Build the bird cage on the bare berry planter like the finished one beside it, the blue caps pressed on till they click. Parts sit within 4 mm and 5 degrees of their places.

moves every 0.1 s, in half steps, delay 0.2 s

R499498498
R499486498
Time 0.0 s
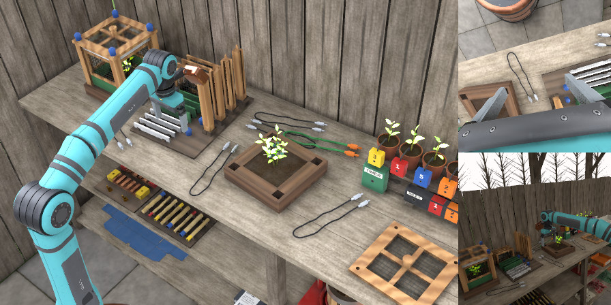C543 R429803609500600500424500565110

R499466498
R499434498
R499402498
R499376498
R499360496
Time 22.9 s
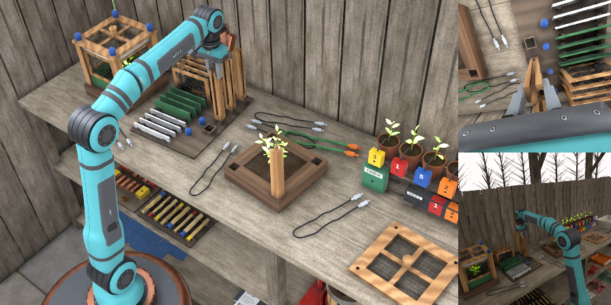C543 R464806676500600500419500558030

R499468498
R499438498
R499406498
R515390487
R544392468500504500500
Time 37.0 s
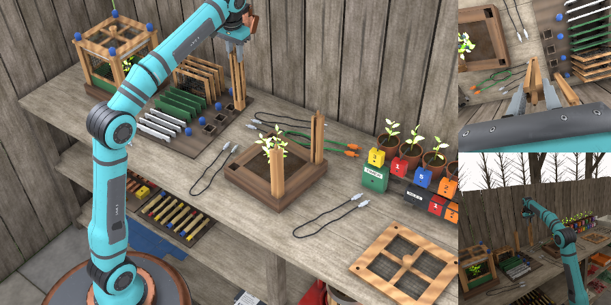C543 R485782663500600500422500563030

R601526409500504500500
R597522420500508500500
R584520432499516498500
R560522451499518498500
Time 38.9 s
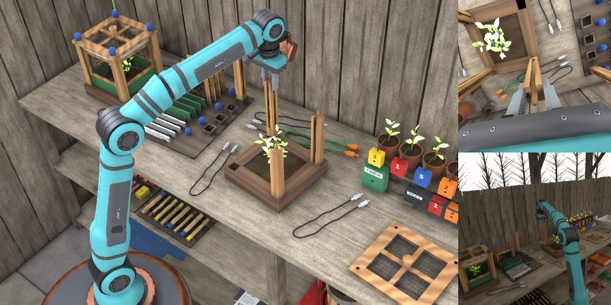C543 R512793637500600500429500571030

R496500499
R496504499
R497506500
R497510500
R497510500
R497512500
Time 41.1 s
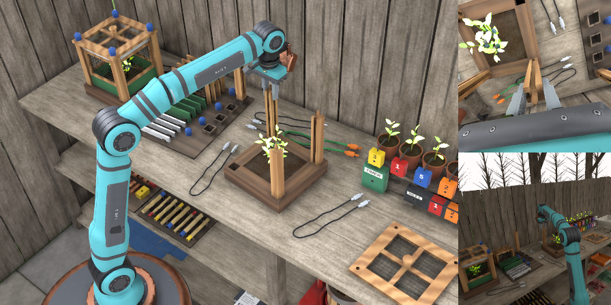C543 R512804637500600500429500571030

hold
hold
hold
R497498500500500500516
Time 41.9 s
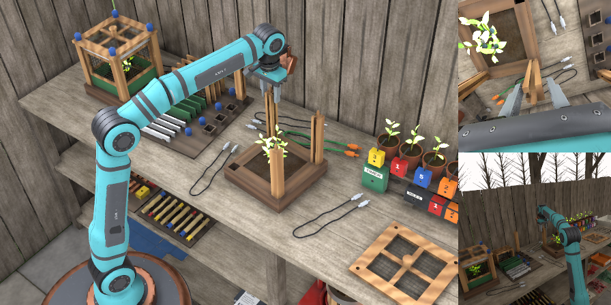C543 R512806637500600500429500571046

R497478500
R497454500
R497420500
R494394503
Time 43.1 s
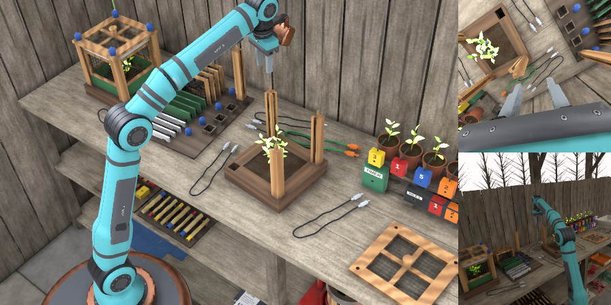C543 R507781652500600500454500589046

R460482594500550500500
R457490593500550500500
R453498595500550500500
R450506596500550500500
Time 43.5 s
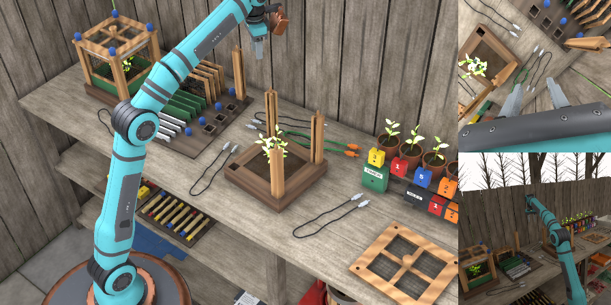C543 R501777667500600500481500598046

R449514598502550500500
R448520597502550500500
R453522589502552500500
R460526581500552502500
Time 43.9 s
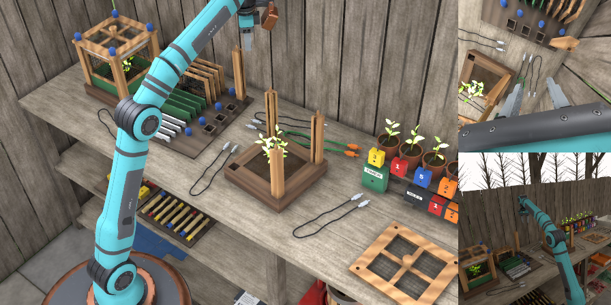C543 R494779683500600500508500600046

R465528576500550502500
R468532577500550500500
R470532572500548500500
R475530563500544500500
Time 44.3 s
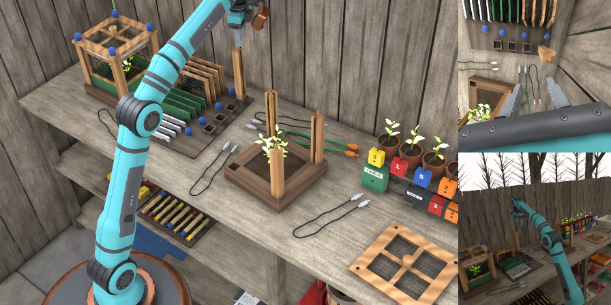C543 R488784696500600500535500594046

R481524544502536499500
R488516525502526499500
R495508510500516500500
R497502502
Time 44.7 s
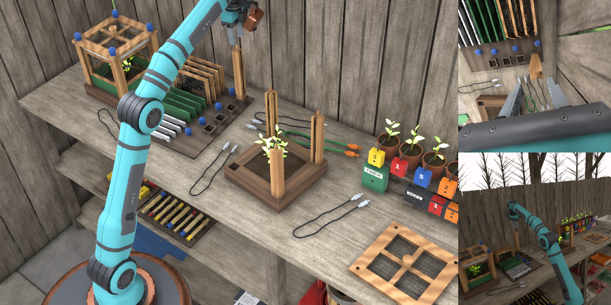C543 R485788704500600500553500584046

hold
hold
hold
hold
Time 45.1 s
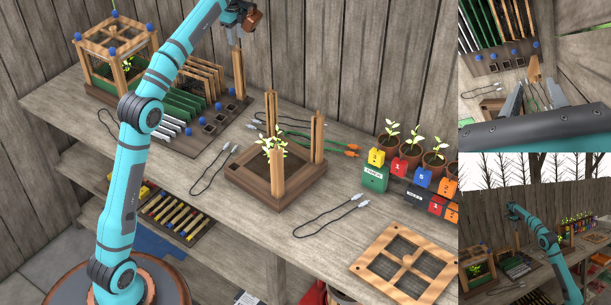C543 R484789705500600499558500582046

hold
R500498497
R502498496
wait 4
R498518497
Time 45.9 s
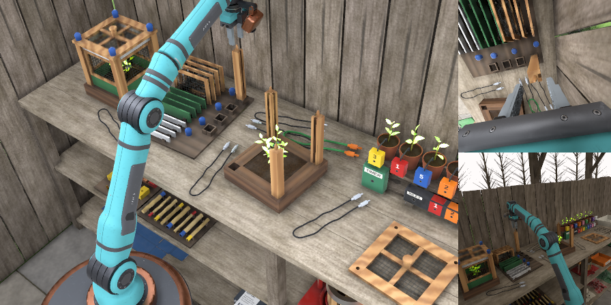C543 R485789705500600499558500582046

R499540498
R499566498502502499500
R499580498
R498576497
R498560497500500500500
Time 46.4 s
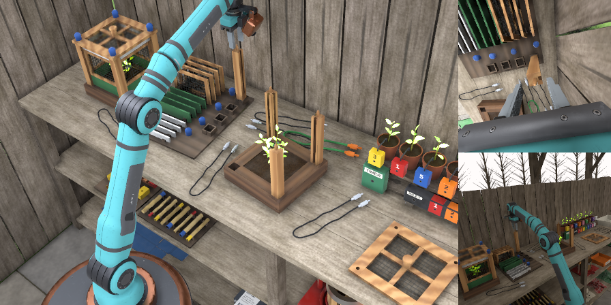C543 R485796705500600500558500582046

R499538498
hold
hold
hold
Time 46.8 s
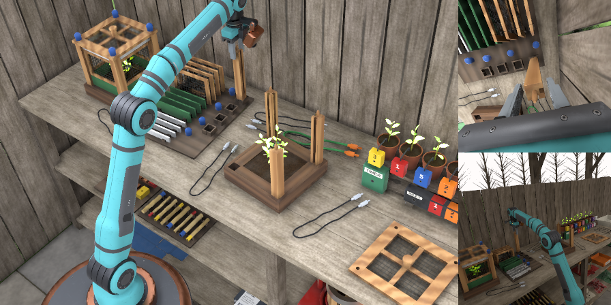C543 R485806705500600500558500581046

hold
R500496497500500500472
hold
hold
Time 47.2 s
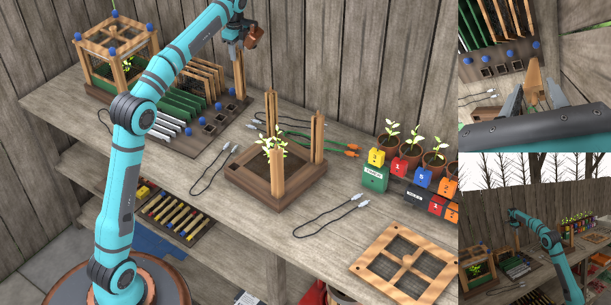C543 R485806705500600500558500581040

hold
R499486498
R499468498
R498438497
R498406497
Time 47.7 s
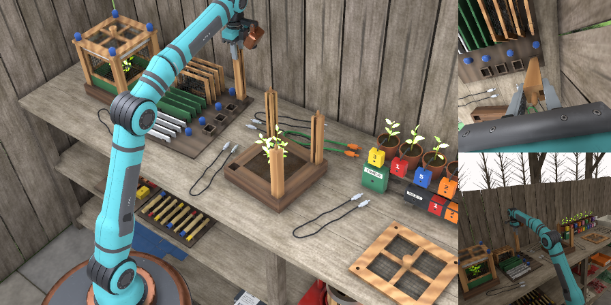C543 R485806705500600500558500581030

R497390478
R492394444500502500500
R489418405
R484444374503504500500
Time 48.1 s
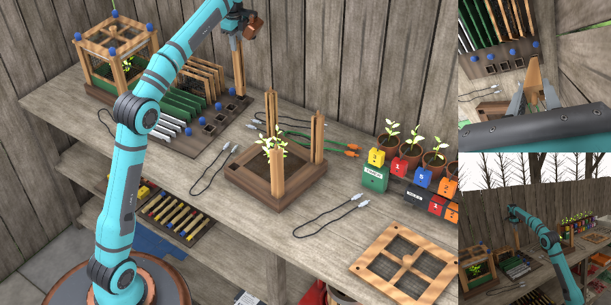C543 R485792704500600500558500581030

R482472360
R483492354500504500500
R484502353
R484506352499504498500
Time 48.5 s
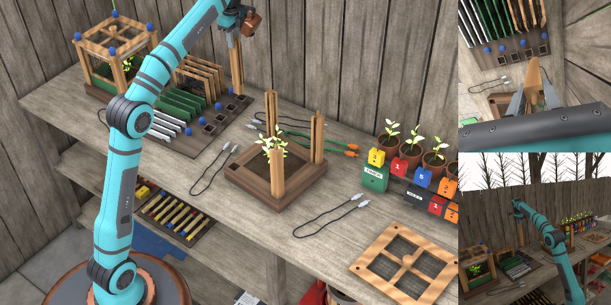C543 R482784685500600501560500580030

R484506352
R486506350500504500500
R488506350500506500500
R493508351498508501500
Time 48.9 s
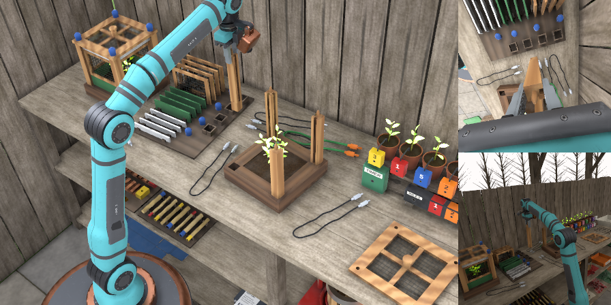C543 R480785662500600501561499579029

R493508353499508498500
R492508353499508498500
R490508353499508498500
R487508351499508498500
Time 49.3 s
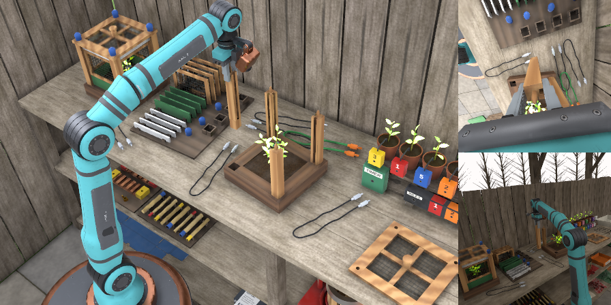C543 R479787642499600501564500577029

R486510356497508500500
R487514362497510500500
R489520383499510501500
R491524413500508500500
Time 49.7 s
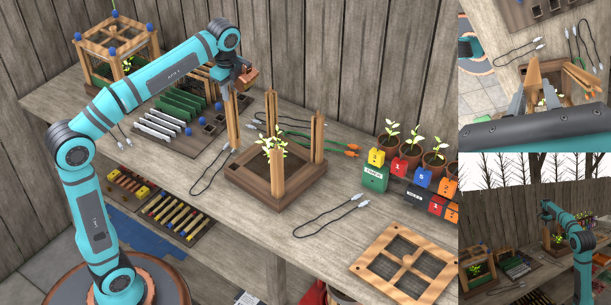C543 R478789615500600501567500574029

R493522446
R496514473
hold
hold
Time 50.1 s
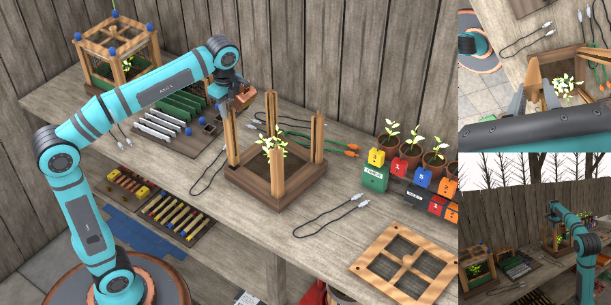C543 R477793602500600501570500571029

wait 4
R496498501
hold
hold
hold
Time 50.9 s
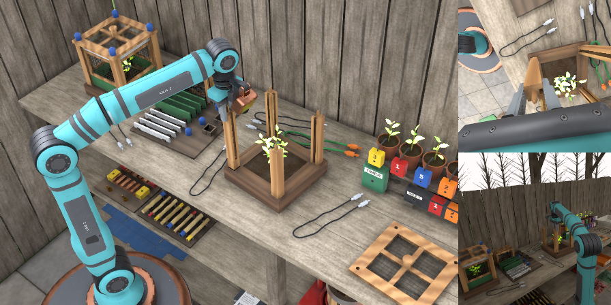C543 R477793601500600500570500571029

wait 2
R497500500500502500500
R497502500
R497508500
R497510500
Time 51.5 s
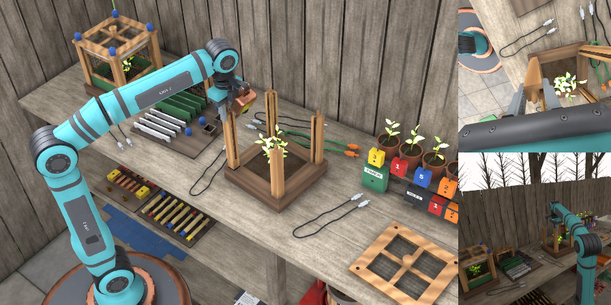C543 R476793601500600500571500571029

R497512500
R497512500
R497514500
R499514499
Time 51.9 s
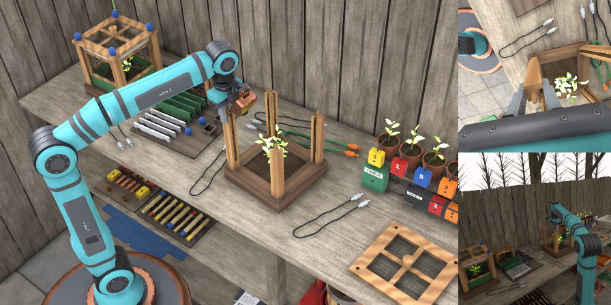C543 R476796602500600500571500570029

R497514500
R499512499
R497512500
R497512500
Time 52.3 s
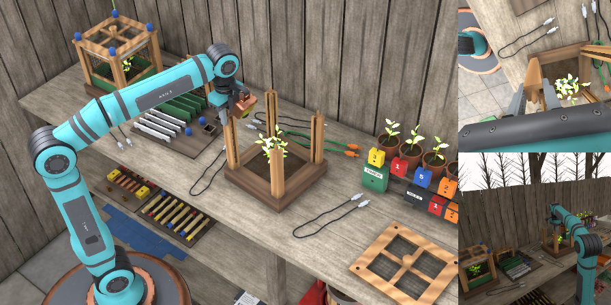C543 R476798602500600500571500570029

R497512500
R499514499
R499514499
R497514497
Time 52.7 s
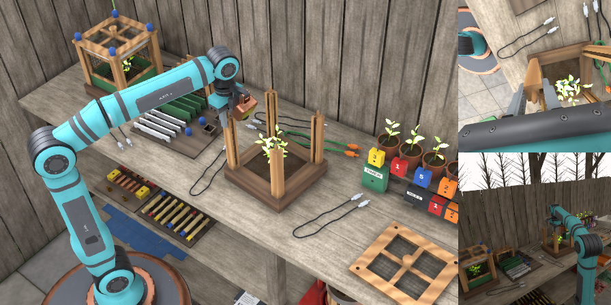C543 R476800602500600500571500570029

R496512499
R496512499
R497512500
R497512500
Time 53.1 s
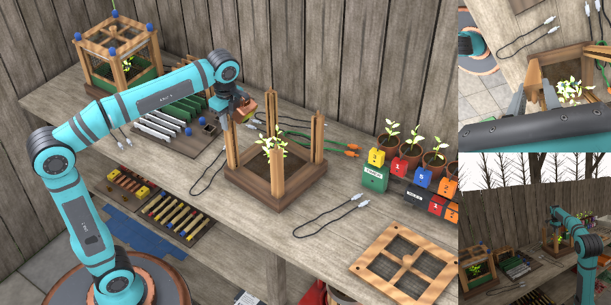C543 R476803602500600500571500570029

R499510499
hold
hold
R497498500
hold
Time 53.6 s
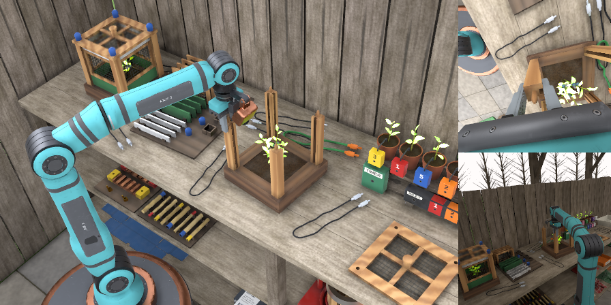C543 R476805601500600500571500570029

hold
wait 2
R499498499
R499498499500500500517
hold
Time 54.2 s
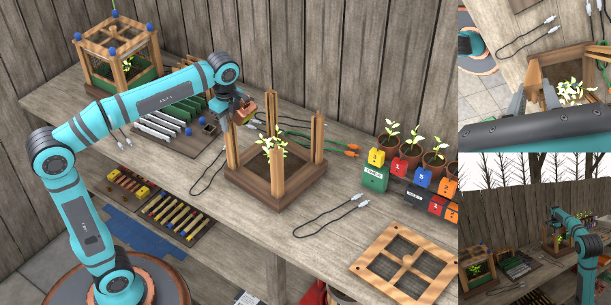C543 R476805602500600500571500570029

hold
hold
R497492500
R497474500
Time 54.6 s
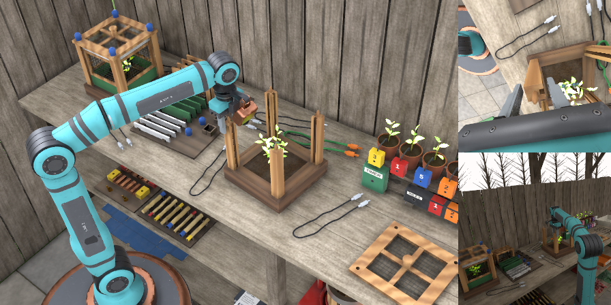C543 R476805602500600500571500570046

R497450500
R499416499
R492402509
R469418537500498500500
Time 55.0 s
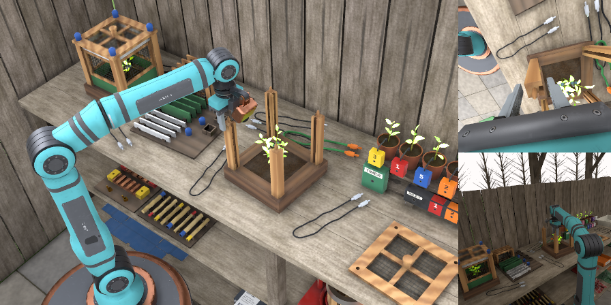C543 R476799602500600500571500570046

R445454570500496500500
R427498594500494500500
R421530605
R420550607500496500500
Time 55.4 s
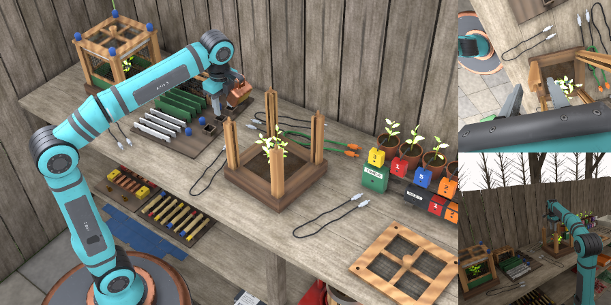C543 R470789610500600500570500571046

R420560608501496501500
R421566606501496501500
R421568605501496501500
R420568605
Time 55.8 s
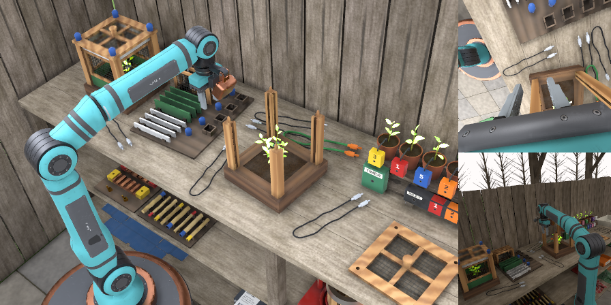C543 R458798627500600500568500573046

R421566606501494499500
R420566606501490501500
R421566607501488501500
R424566607501488502500
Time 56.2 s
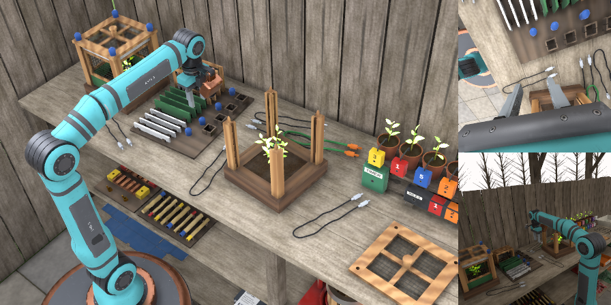C543 R446808644500600499566500575046

R424566609501490502500
R427566609503492500500
R428568609503494500500
R431570610
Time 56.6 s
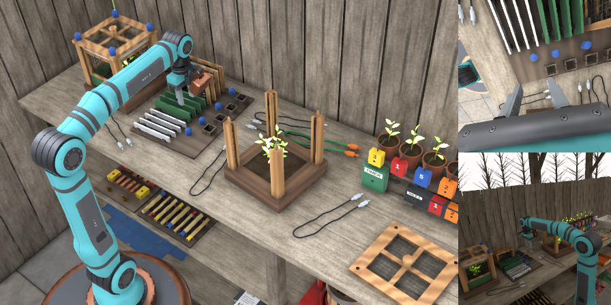C543 R436817659500600499562501579046

R432568608500496500500
R436568604500496500500
R440562593501496502500
R454552572501496502500
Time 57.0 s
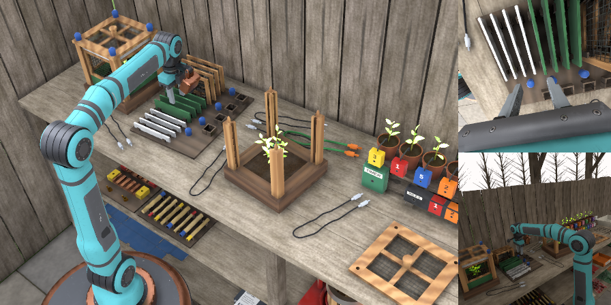C543 R424830678500600499560500580046

R467538549501496502500
R482522526
R493510510
hold
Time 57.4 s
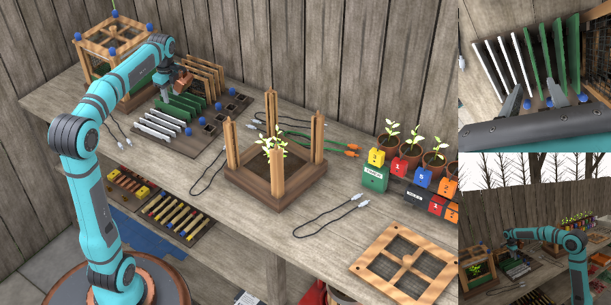C543 R418837688500600499558501582046

hold
hold
hold
hold
hold
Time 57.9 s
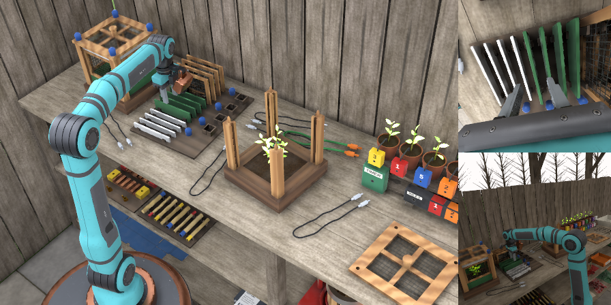C543 R417838689500600500558500582046

R502498496
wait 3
R490510507502500499473
R478524518
R464544528
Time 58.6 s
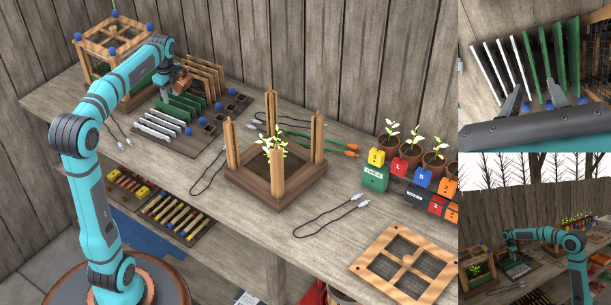C543 R418838688500600500558500582046

R454554532
R461556525
R474546516
R487530506
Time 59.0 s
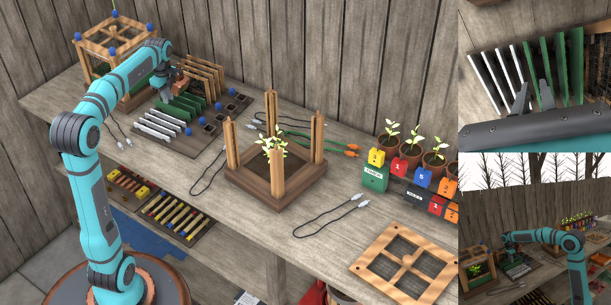C543 R413844692500600500558500582019

R496514501
hold
hold
hold
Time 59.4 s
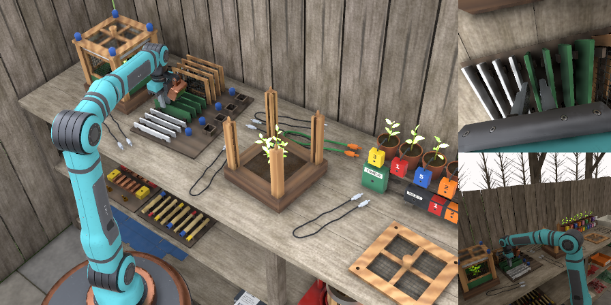C543 R410850694500600500558500582019

R500498497500500500481
hold
hold
hold
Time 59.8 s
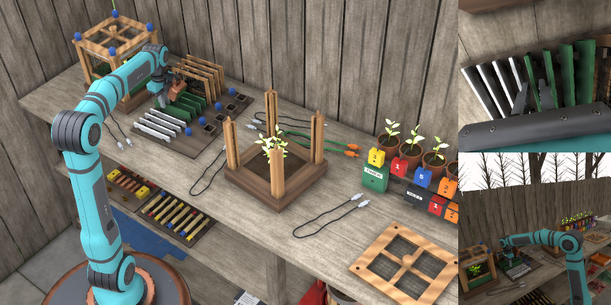C543 R410850694500600500558500582007

R500494497
R500478497
R500454497
R501420494
R506392491
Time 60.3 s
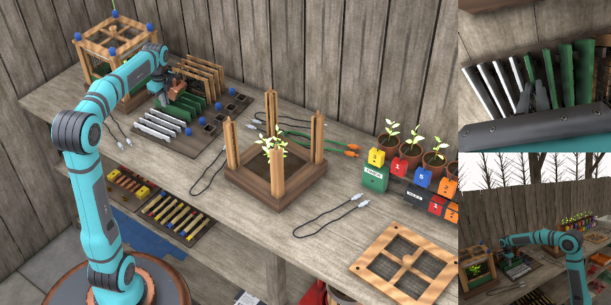C543 R410848694500600500558500582007

R517374476500498500500
R530370459500494500500
R547378438500486500500
R560390422500478500500
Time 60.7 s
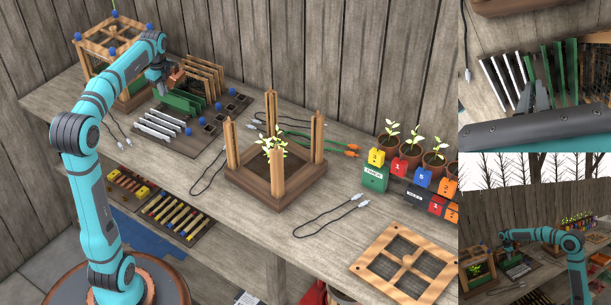C543 R412830692500600500557500582007

R569406408500474500500
R577420400500472500500
R580432394500472500500
R585440390499472498500
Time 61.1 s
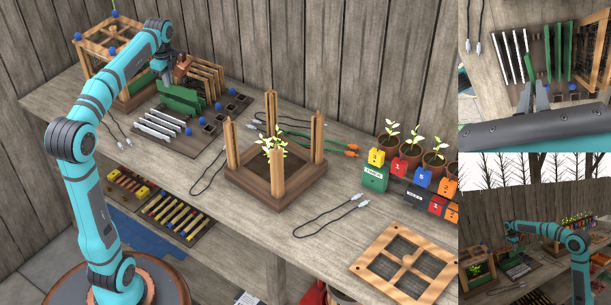C543 R422815679500600501546500589007

R588444390499474498500
R588446391497474499500
R590446393497474499500
R591446395497472499500
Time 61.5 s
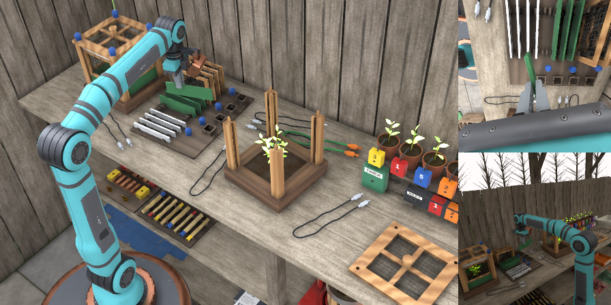C543 R436805662500600501532499595007

R594444396499470498500
R595442399499468498500
R598440403500466498500
R600440406500466500500
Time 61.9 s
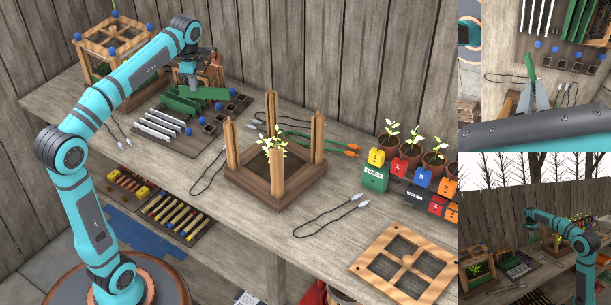C543 R450797646500600500517500599007

R602440409500464500500
R604440410498464500500
R606440409498464498500
R606442411498464498500
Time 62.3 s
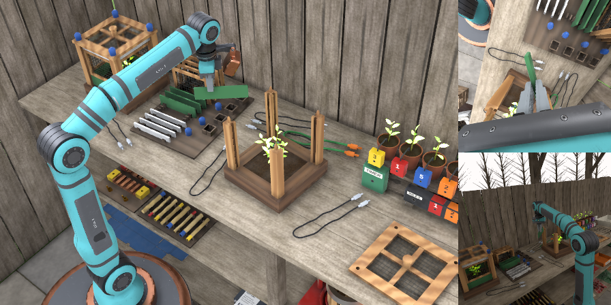C543 R466788632499600501498499600007

R605444407500466498500
R604446408500464498500
R604450404498462500500
R603454404498460500500
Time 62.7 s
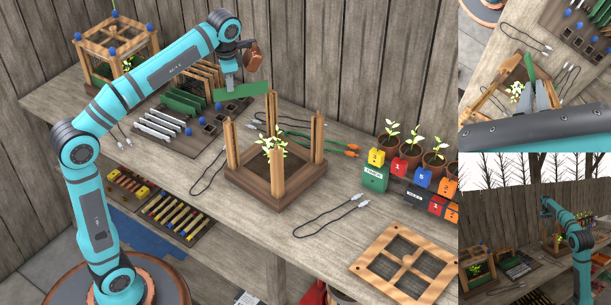C543 R483779617500600501478499598007

R602458402498460499500
R602462399500460500500
R600466396501460498500
R599474396499458497500
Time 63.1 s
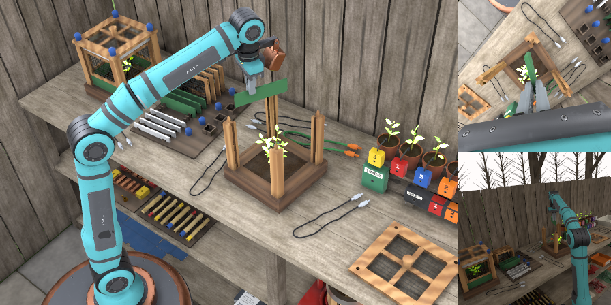C543 R500772602499600500458499591007

R595490399498456499500
R589508405498456499500
R576538419498464499500
R558562437498476499500
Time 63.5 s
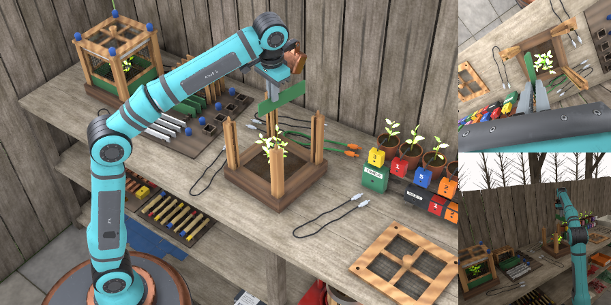C543 R516770586500600500437499578007

R535572461
R516570480
R504558493500498500500
R499546496
